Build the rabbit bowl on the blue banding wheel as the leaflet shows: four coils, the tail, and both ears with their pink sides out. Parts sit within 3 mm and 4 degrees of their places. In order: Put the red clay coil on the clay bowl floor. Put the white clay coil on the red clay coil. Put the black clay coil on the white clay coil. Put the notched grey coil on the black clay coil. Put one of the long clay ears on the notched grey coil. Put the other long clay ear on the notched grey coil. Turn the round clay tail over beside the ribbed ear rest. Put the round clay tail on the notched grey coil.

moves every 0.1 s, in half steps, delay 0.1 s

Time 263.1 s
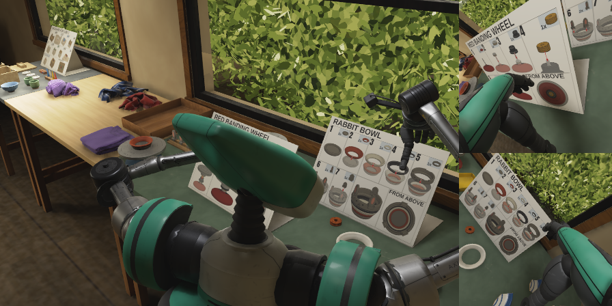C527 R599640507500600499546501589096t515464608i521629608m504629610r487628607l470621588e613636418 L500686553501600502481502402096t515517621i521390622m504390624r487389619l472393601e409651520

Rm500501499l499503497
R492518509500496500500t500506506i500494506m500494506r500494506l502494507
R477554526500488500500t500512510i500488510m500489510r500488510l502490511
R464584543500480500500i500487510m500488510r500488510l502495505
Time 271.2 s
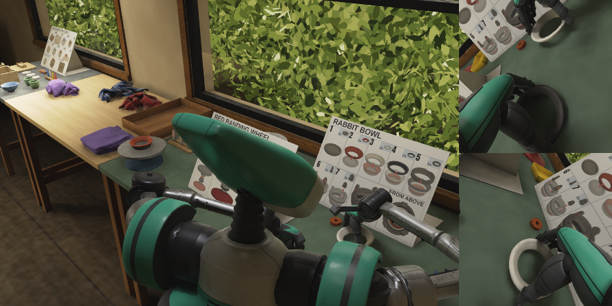C527 R575718530499600502494497600096t515488623i521607624m504605625r488603622l472600604e613666427 L528723516501600501435502424096t517517620i521392623m503393625r487396621l473402606e430666527

L502402500t496483503m501508501r501505501e499454506
L500390498e499446506
L500384498e501446504
L500382498e504450503
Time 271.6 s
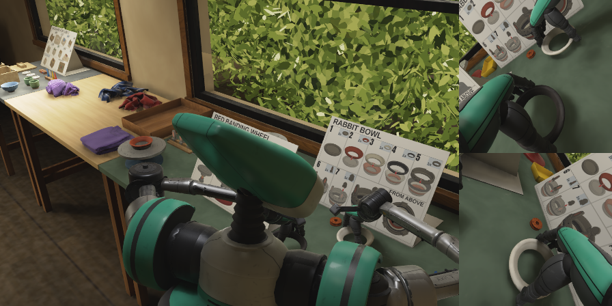C527 R575718530499600502494498600096t515488623i521607624m504605625r488603622l472600604e613666427 L528707516501600502435502424096t516517621i522392623m503393625r487395621l473402606e430658528

Rt501521504i499486504 L502382500e506448501
L502384500e508448499
L500384498498500500500r501506502e513450496
L500384498e513454496
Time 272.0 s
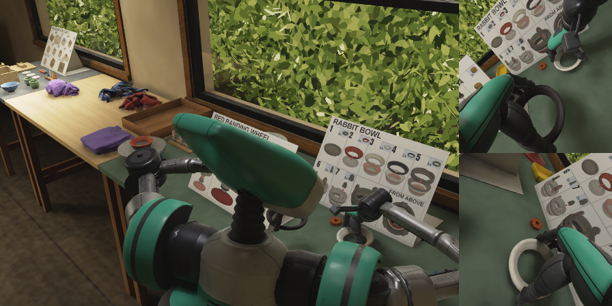C527 R575718530499600502494498600096t515488623i521606624m504605625r488603622l472600604e613666427 L528684516501600502435502424096t516516621i522392623m504393625r487395621l473402606e431648528

L500384500e515452495
L500384500e515448493
L500386498
L500392498
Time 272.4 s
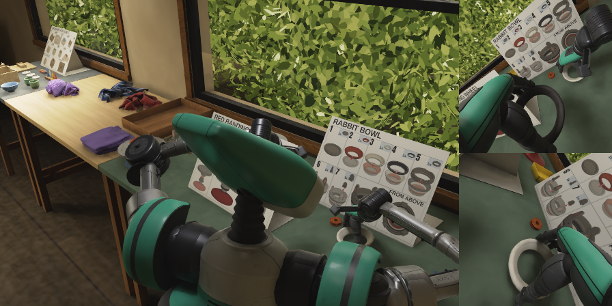C527 R575718530499600502494498600096t515488623i521606624m504605626r488603622l472600604e613666427 L528661516501600501435501424096t516516621i522392623m504393625r488395621l473402606e434638527

L500432498
L500470500
Rt499522505 Lt496483504i499512504m501508501
hold
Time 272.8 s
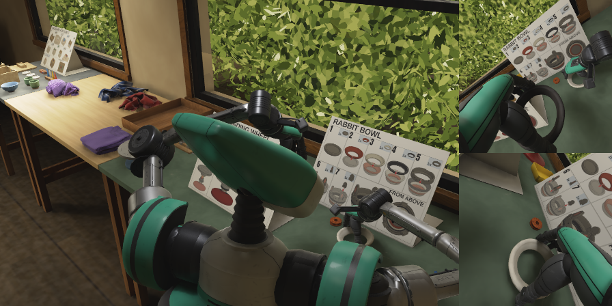C527 R575718530499600502494498600096t515488623i521606624m504605626r488603622l472600604e613666427 L528646516501600501435501424096t516516621i522392623m504393625r488395621l473402606e437632525

hold
R500468500
R500434500 Lt500481504i499510503m501506500r500505501
R500406500
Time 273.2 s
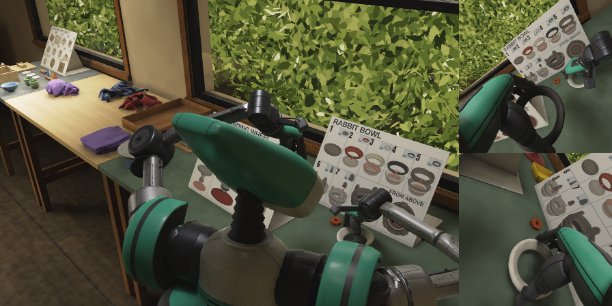C527 R575717530499600502494498600096t515487623i521606624m504605626r488603622l472600604e613665427 L528646516501600501435501424096t513518620i522393624m504393625r488396621l473402606e437632525

R500398500
R500392500
R498392500
R498392498e498454510
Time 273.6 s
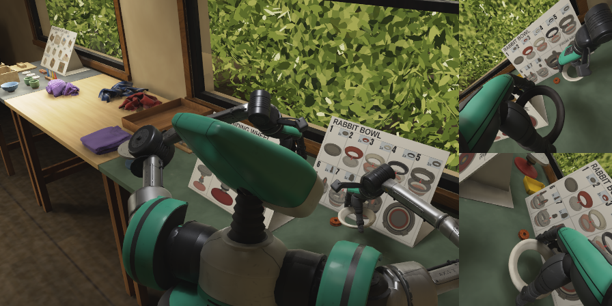C527 R575697531500600503494497600096t515487623i521606624m504605626r488603622l472600604e613658428 L528646516501600501435501424096t515517621i522392623m504393625r488395621l473402606e437632525

R498392500
R500392500
R500390500
R500392498
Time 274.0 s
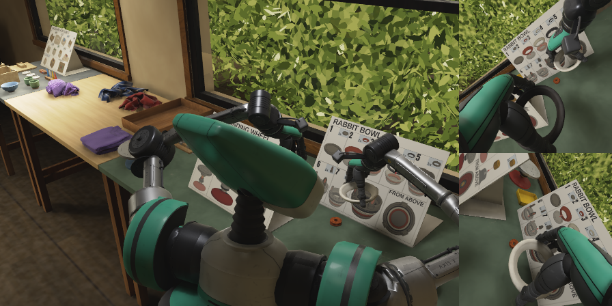C527 R575676531500600503494497600096t515487623i521606624m504605626r488603622l472600604e612650430 L528646516501600501435501424096t515517621i522392623m504393625r488395621l473402606e438632525

R498392498
R498392500
R498398500 Lt499482504m501508501r501507502
R498434500
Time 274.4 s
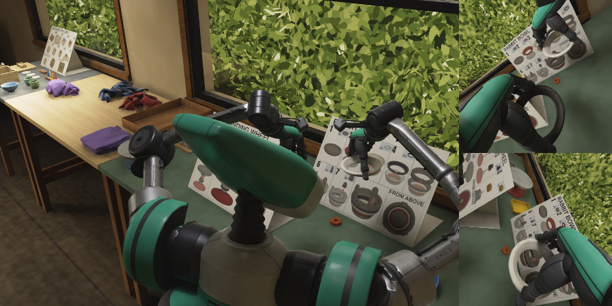C527 R575654530499600502494498600096t515487623i521606624m504605626r488603622l472600604e609642434 L528646516501600501435501424096t515517621i522392623m504393625r488395621l473402606e438632525

hold
Li498510503m500507501r501505501
hold
hold
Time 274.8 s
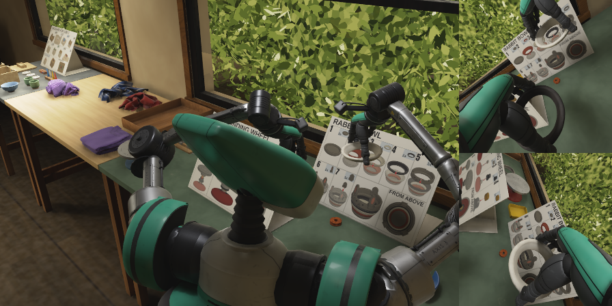C527 R575646530500600502494498600096t515487623i521606624m504605626r488603622l472600604e608638437 L528646516501600501435501424096t515517621i522393623m504393625r488396622l473402606e438632525

B500501500
B501504500
R500498500t501522505i498488504r500498500 B502509500
B503514499
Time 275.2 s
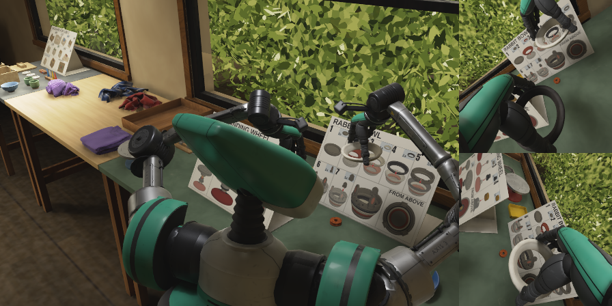C527 R574646531499600503494497600096t515487623i521606624m504605626r488603622l472600604e607638437 L527646516501600501435501424096t515517621i521392623m504393625r488395622l473402606e437632526

B504519499
L496500501 B506524499
B507529499
Lt498480504i499509503r501506502 B508534499
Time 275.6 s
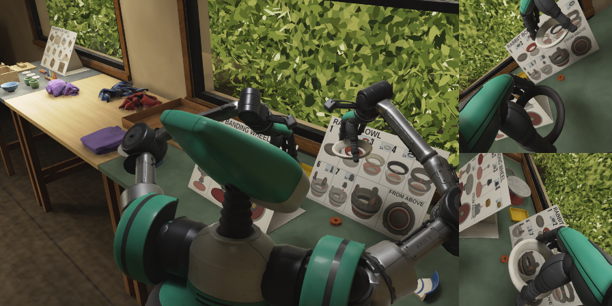C527 R568646536499600503494497600096t515487623i521606624m504605626r487603622l472600604e602638441 L521646522501600501435501424096t515517621i521392623m504393625r488395622l473402606e432632531

B509538499
B510542499
B511547498
B512551498
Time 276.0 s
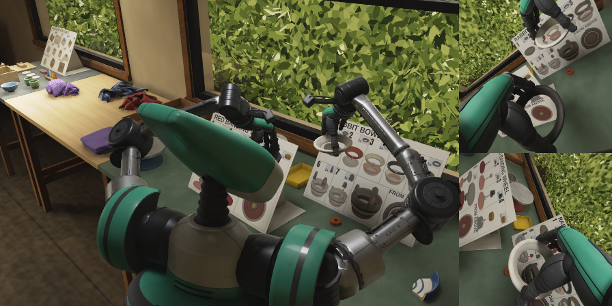C527 R557646547500600502494498600096t515487623i521606624m504605626r487603622l472600604e590638451 L509646532501600501434501425096t515517621i521392623m504393625r488395622l473402606e421632541

B513555498
Rt499523505r501497501 B514558498
B515562498
B515565498
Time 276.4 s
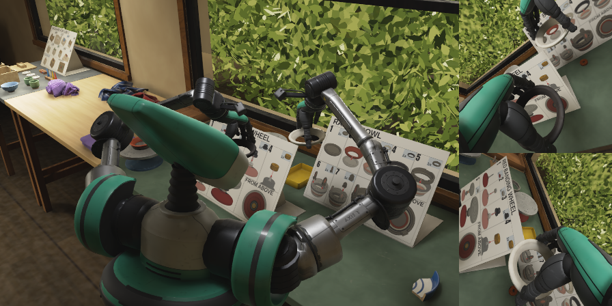C527 R540646561500600502495498600096t515487623i521606624m504605626r487603622l472600604e574638465 L493646547501600501434501425096t515517621i521392623m504393625r488395622l473402606e405632556

B516568498
B517570497
B517572497
B517574497
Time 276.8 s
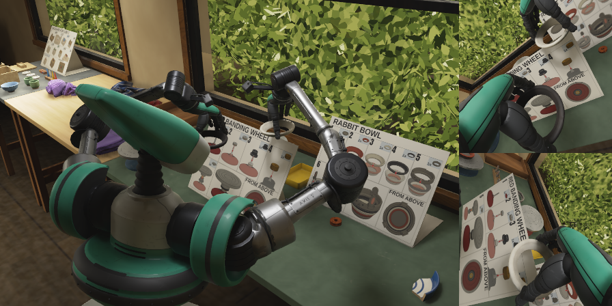C527 R520646579500600502496498600096t515487623i521606624m504605626r488603622l472600604e554638483 L473646566501600501433501425096t515517621i521392623m504393625r488395622l473402606e385632574

B518576498
B519578498
Lm501507500r500506501 B519579498
B519580497
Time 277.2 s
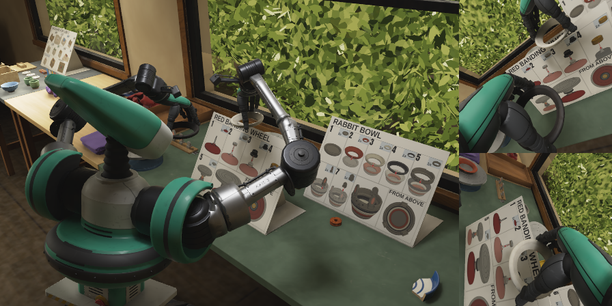C527 R498646600500600502496498600096t515487623i521606624m504605626r488603622l472600604e531638503 L450646586501600501433501426096t515517621i521392623m504393625r488395622l473402606e363632595

B518580497
B518580497
B519579497
B519579497
